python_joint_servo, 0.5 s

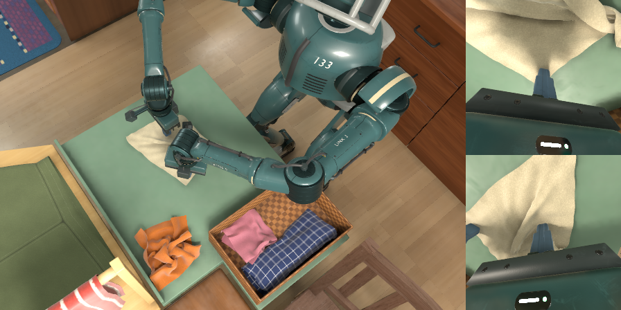R joints 100 38 -110 99 -82 70 58, 471 -151 14, 0 9 -100, 0 -100 -9, 0. L joints 96 10 -107 77 101 -73 -75, 498 -4 14, 0 -5 -100, -65 76 -4, 0. Torso joints 248. Base. Camera 734 437 1212, -28 -31 -91, -79 61 4
right.servo_j([1.737, 0.668, -1.926, 1.723, -1.428, 1.227, 1.006])
right.gripper.move(0.000)
left.servo_j([1.678, 0.172, -1.866, 1.341, 1.769, -1.281, -1.308])
left.gripper.move(0.000)
torso.move(0.248)
base.move(0.000, 0.000, 0.000)

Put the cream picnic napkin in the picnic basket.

right.servo_j([1.745, 0.718, -1.935, 1.805, -1.449, 1.222, 1.040])
left.servo_j([1.673, 0.173, -1.868, 1.339, 1.769, -1.280, -1.311])
